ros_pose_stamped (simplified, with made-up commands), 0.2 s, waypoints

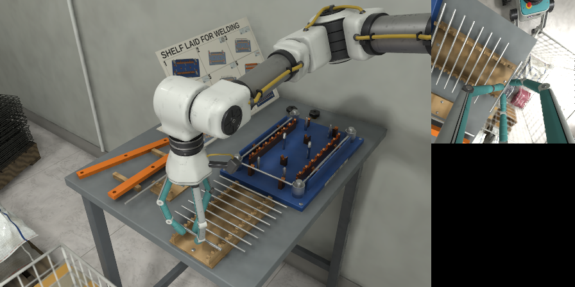R 500 -343 57, 0 0 -100, 67 75 0, 20, tips 0 -3 197, 20 12 200, -20 12 200. Base. Camera 468 234 640, -3 -84 -55, -100 5 -3
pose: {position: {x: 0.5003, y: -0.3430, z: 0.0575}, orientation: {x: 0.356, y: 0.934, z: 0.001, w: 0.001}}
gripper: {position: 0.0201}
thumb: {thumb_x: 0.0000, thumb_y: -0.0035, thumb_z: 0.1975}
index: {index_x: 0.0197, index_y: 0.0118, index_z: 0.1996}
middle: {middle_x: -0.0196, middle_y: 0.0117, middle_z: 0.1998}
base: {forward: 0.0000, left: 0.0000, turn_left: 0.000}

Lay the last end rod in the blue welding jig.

pose: {position: {x: 0.4788, y: -0.3719, z: 0.0875}, orientation: {x: 0.357, y: 0.934, z: 0.002, w: -0.001}}
gripper: {position: 0.0058}
thumb: {thumb_x: 0.0000, thumb_y: 0.0004, thumb_z: 0.1958}
index: {index_x: 0.0181, index_y: 0.0088, index_z: 0.1986}
middle: {middle_x: -0.0175, middle_y: 0.0087, middle_z: 0.1989}
base: {forward: 0.0000, left: 0.0002, turn_left: 0.000}
